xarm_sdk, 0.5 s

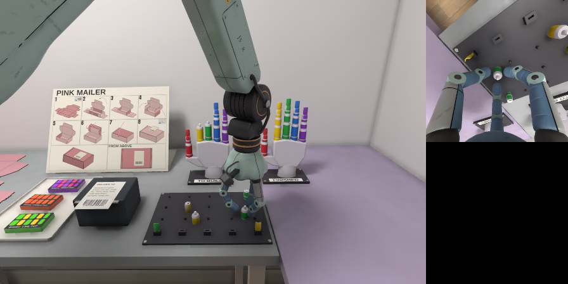R 455 -75 40, 0 0 -100, 52 85 0, 28, tips 0 -22 146, 20 11 146, -19 11 146. Base. Camera -16 -276 400, 80 48 -36, 51 -86 -3
arm.set_servo_cartesian([455.1, -75.4, 40.3, -180.0, 0.3, 148.7])
arm.set_gripper_position(170)
arm.move_thumb(0.0, -21.7, 146.2)
arm.move_index(19.5, 11.3, 146.1)
arm.move_middle(-19.3, 11.0, 146.4)
base.move(0.0, 0.0, 0.0)

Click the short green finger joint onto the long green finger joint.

arm.set_servo_cartesian([455.2, -75.4, 32.1, -180.0, 0.4, 148.7])
arm.move_thumb(0.0, -22.0, 146.1)
arm.move_index(19.6, 11.5, 146.1)
arm.move_middle(-19.5, 10.6, 146.6)
base.move(-0.2, 0.0, 0.0)
